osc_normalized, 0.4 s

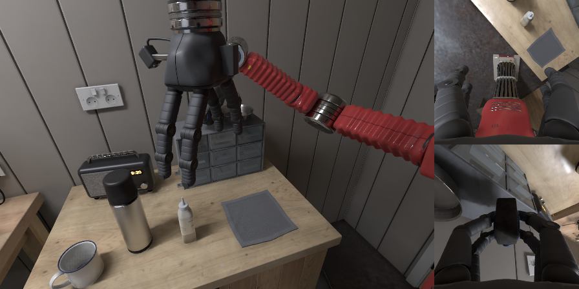R 711 -369 1183, 52 -3 -85, 7 100 1, 26, tips 18 -20 146, 18 21 146, -18 21 146, -18 -21 146. L 472 3 1295, 0 0 -100, 0 -100 0, 126, tips 18 74 147, 18 -74 147, -18 -74 147, -18 74 147. Camera 325 230 1445, 44 -76 -48, -88 -47 -5

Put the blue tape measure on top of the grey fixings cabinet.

[0.252, -0.140, -0.126, -0.002, 0.010, -0.163, 0.83, 0.000, 0.000, 0.000, 0.000, 0.000, 0.000, 0.000, 0.000, 0.000, 0.000, 0.000, 0.000, 0.000, 0.000, 0.000, 0.000, 0.000, 0.000, -1.00, 0.000, 0.000, 0.000, 0.000, 0.000, 0.000, 0.000, 0.000, 0.000, 0.000, 0.000, 0.000]
